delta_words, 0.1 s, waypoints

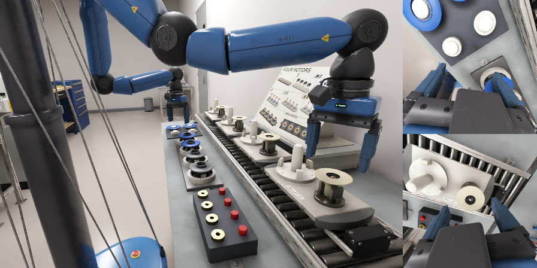R 263 184 390, 0 100 0, 67 0 -75, 84. L -124 267 1055, 1 100 -1, 84 -1 -54, 94. Base. Camera 322, -1 31 95, 100 3 0

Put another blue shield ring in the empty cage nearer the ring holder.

R right 0 cw 1 L left 24 down 1 away 76 tipaway 0 B501500500
